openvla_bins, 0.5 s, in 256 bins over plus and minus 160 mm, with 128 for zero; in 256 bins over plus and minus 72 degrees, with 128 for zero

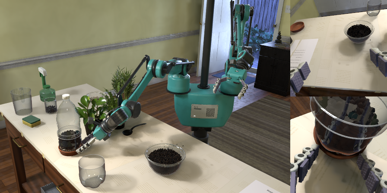R -310 244 1504, -74 58 32, 10 -38 92, 77. L 388 -10 1456, -51 72 -46, -81 -23 54, 112. Camera 833, 1 -92 -38

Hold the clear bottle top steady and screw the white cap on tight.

96 118 150 127 131 129 166 128 128 128 128 128 128 246
